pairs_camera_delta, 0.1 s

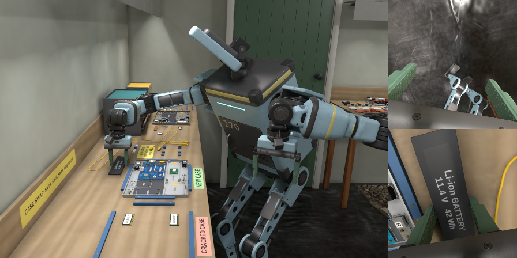R -329 150 1514, -2 96 28, -100 -1 -3, 52. L 252 147 1072, -1 96 28, -90 -13 41, 110. Base. Camera 591, 1 -96 -28

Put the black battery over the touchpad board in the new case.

R: position x=+1 y=-21 z=-7 rotation rx=-0.1 ry=+0.0 rz=+0.0 grip=-4 | L: position x=+0 y=+0 z=+0
